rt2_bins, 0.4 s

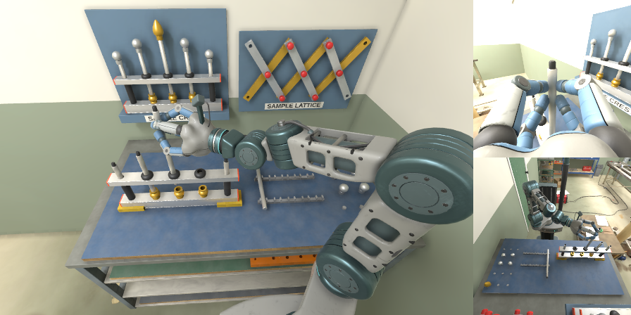R 498 324 360, 48 87 -7, 59 -38 -71, 20, tips 0 -19 157, 20 0 157, 0 20 157, -19 0 156. Base. Head -4 43. Camera 23 158 683, 73 -5 -68, -6 -100 0

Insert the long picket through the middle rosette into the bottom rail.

0 127 128 111 128 128 128 246 128 128 128 127 128 127 128 128 128 128 128 128 128 128 128 128 128
